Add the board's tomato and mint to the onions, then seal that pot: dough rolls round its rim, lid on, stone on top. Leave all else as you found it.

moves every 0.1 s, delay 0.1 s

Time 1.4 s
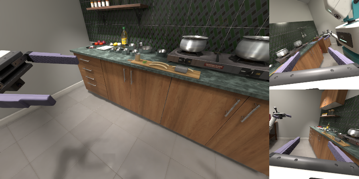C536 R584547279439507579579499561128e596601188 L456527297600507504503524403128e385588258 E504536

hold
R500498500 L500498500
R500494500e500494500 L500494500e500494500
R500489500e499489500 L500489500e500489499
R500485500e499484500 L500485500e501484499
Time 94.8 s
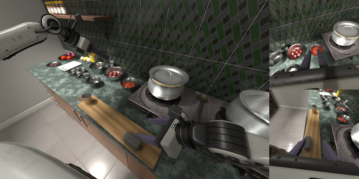C540 R505600297446571545564500577075e611559239 L455556387553567552571500429026e378530291 E523540

R490520494
R495510499499499500500
hold
hold
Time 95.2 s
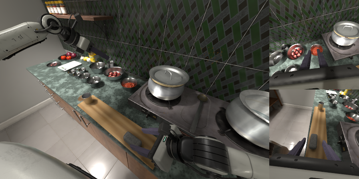C540 R500609292443571542559500581075e609564239 L455556387553567552571500429026e378530291 E523540

R497507503
R493514505500501500500
R489521507500502500500
R487525510500503500500
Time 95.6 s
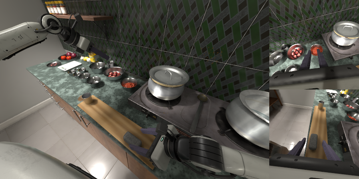C540 R497614294443571542560500580075e606569241 L455556387553567552571500429026e378530291 E523540

R487524509
R490521507e489511504
R493516505
R496511504
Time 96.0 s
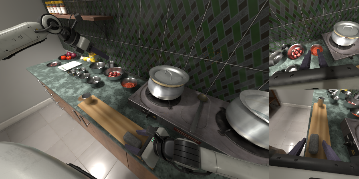C540 R493623297444571543561500579075e601574242 L455556387553567553571500429026e378530291 E523540

R496508503
R498506502
R499503501
hold
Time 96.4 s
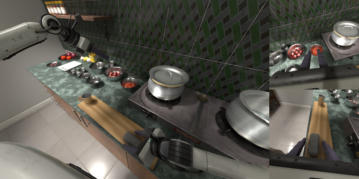C540 R491627299444571543562500579075e599576243 L455556387553567552571500429026e378530291 E523540

hold
R500500500500501500460
R500500500500501500460
R500500500500500500460
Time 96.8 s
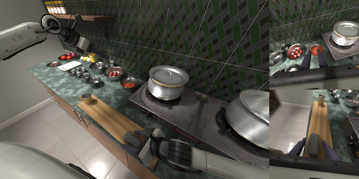C540 R491627299444571544562500578075e599576243 L455556387553567552571500429026e378530291 E523540

hold
hold
R500500500500500500460
R500500500500500500460
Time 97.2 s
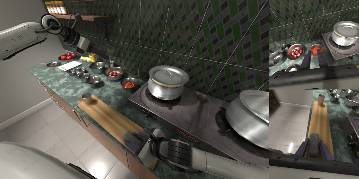C540 R491627299444571544562500578043e599576243 L455556387553567552571500429026e378530291 E523540

R500500500500500500490
R500500500500500500490
R500500500500500500490
hold
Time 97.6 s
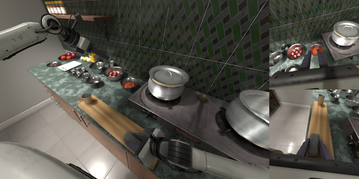C540 R491627299444571544562500578043e599576243 L455556387553567552571500429026e378530291 E523540

hold
hold
hold
hold
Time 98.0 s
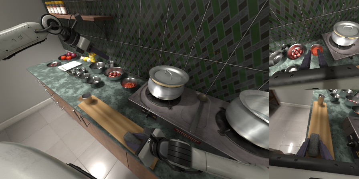C540 R491627299444571544562500578043e599576243 L455556387553567552571500429026e378530291 E523540

hold
hold
hold
R500491499
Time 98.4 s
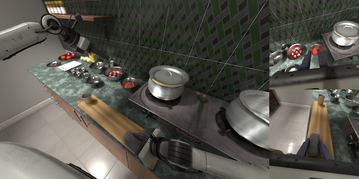C540 R491627299444571544562500578043e599576243 L455556387553567552571500429026e378530291 E523540

R501481500
R503466505
R507456509e508472511
R510450513501501500500e509467511
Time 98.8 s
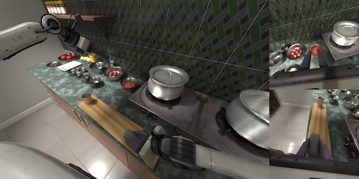C540 R492620299445571544562500578043e600573244 L455556387553567552571500429026e378530291 E523540

R513450517501503500500e508467509
R516451520500504501500e507469506
R518452522500505501500e507470504
R521454525501506500500e505473503
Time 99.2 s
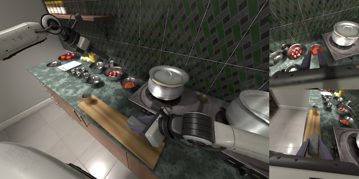C540 R497598306446571546565500576043e604558248 L455556387553567553571500429026e378530291 E523540

R523457528501507500500e504475502
R524460530500507501500e505476500
R526462532500508500500
R528464533501509500500
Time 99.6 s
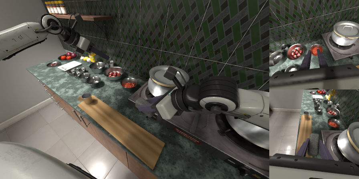C540 R507580318451571550572501570043e606547249 L455556387553567553571500429026e378530291 E523540

R529467534501509500500
R531470536501509500500
R532472538501510500500
R533475539501510500500
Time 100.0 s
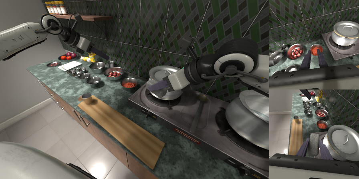C540 R520566333458571556580500560043e605539251 L455556387553567553571500429026e378530291 E523540

R533479540501510500500
R534483541501511500500
R536486541501511500500
R537491541501511500500
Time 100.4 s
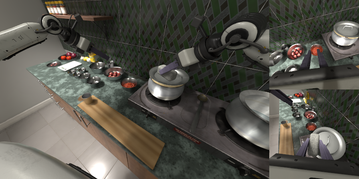C540 R535557351467571562589500546043e601534254 L454556387553567553571500429026e378530291 E523540

R536496541501511500500
R534504540501511500500
R531510537501510499500
R523513527501506499500
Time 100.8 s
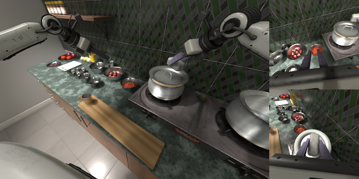C540 R550555369477571567595501531043e595532259 L454556387553567553571500429026e378530291 E523540

R514512516501503500500
R507507507
hold
hold
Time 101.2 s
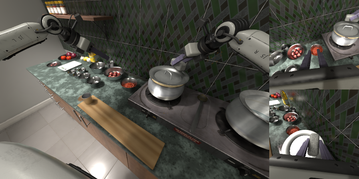C540 R558560378481571568597501526043e590533262 L455556387553567552571500429026e378530291 E523540

hold
hold
hold
hold
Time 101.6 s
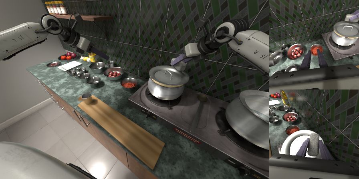C540 R558560378482570569597500526043e591533262 L455556387553567552571500429026e378530291 E523540

hold
hold
hold
hold
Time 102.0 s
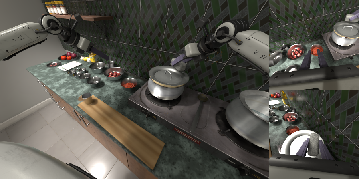C540 R558560378482570569597500526043e591534262 L455556387553567552571500429026e378530291 E523540

hold
hold
hold
hold
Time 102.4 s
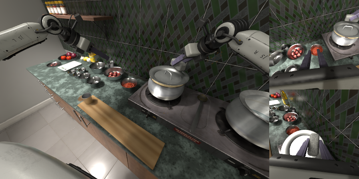C540 R558561378482570569597500526043e591534262 L455556387553567552571500429026e378530291 E523540

hold
hold
hold
hold
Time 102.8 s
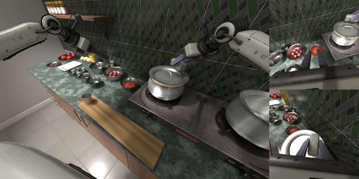C540 R558561378482570569597500526043e591534262 L455556387553567552571500429026e378530291 E523540

hold
hold
R499507500
R499516500
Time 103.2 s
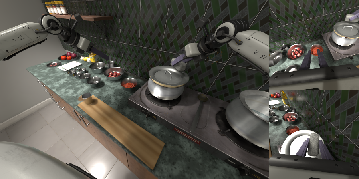C540 R558561378482570569597500526043e591534262 L455556387553567552571500429026e378530291 E523540

R500521499
R500518499
R499514499
R500509500
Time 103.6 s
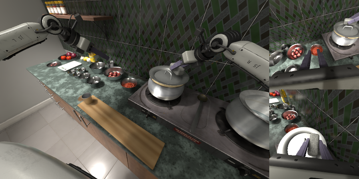C540 R557569378482570569597500526043e592538261 L454556387553567552571500429026e378530291 E523540

R500506500
R501504499
R500502499
R500502499
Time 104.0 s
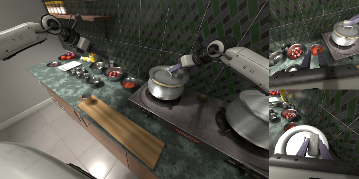C540 R557573378482570569597500526043e592540261 L455556387553567552571500429026e378530291 E523540

hold
hold
hold
hold
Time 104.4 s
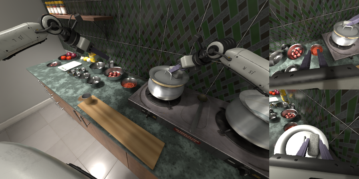C540 R557573378482570569597500526043e592540261 L455556387553567552571500429026e378530291 E523540

hold
hold
hold
hold
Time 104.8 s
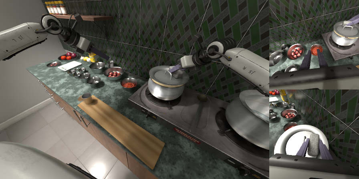C540 R557573378482570569597500526043e592540261 L455556387553567552571500429026e378530291 E523540

hold
hold
R500500500
hold
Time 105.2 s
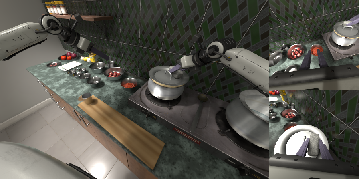C540 R557573378482571568597500526043e592540261 L455556387553567552571500429026e378530291 E523540

hold
hold
hold
hold
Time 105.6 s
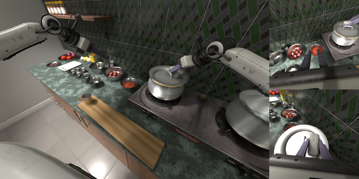C540 R557573378482571568597500526043e592540261 L455556387553567552571500429026e378530291 E523540

hold
hold
hold
hold
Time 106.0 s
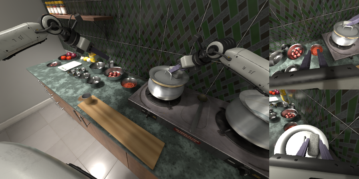C540 R557573378482571568597500526043e592540261 L455556387553567552571500429026e378530291 E523540

hold
R500500500500500500511
R500501500
hold
